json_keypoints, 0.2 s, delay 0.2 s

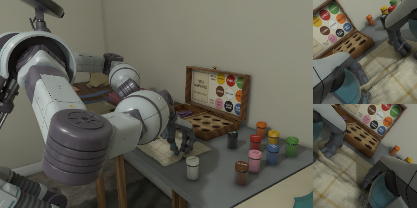R 505 -411 19, 0 0 -100, 100 4 0, 17, tips 22 42 151, 30 79 153, 6 81 153. L 520 -246 20, 0 -1 -100, -98 21 0, 23, tips 22 -39 152, 30 -81 154, 6 -83 154. Base. Camera -131 -1148 497, 56 78 -28, 81 -59 -4
{"right": {"points": [504.8, -411.2, 138.6, 486.3, -411.5, 18.7, 523.2, -410.0, 18.6], "thumb": [22.3, 42.4, 151.0], "index": [29.8, 79.0, 152.9], "middle": [5.8, 80.6, 153.0]}, "left": {"points": [520.2, -244.9, 139.5, 499.2, -241.1, 19.5, 541.0, -250.0, 19.6], "thumb": [21.7, -39.1, 151.9], "index": [29.9, -81.2, 153.7], "middle": [5.8, -83.3, 153.6]}, "base": [0.0, 0.0, 0.000]}

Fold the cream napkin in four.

{"right": {"points": [505.2, -411.7, 135.3, 484.6, -412.3, 15.5, 523.9, -410.7, 15.2], "thumb": [21.3, 39.3, 152.2], "index": [29.9, 78.4, 153.8], "middle": [5.8, 79.5, 154.4]}, "left": {"points": [521.2, -244.9, 135.2, 502.1, -241.2, 15.2, 539.9, -249.2, 15.2], "thumb": [21.4, -41.5, 152.0], "index": [29.9, -79.3, 154.6], "middle": [5.8, -81.9, 153.4]}, "base": [-0.1, 0.1, 0.000]}
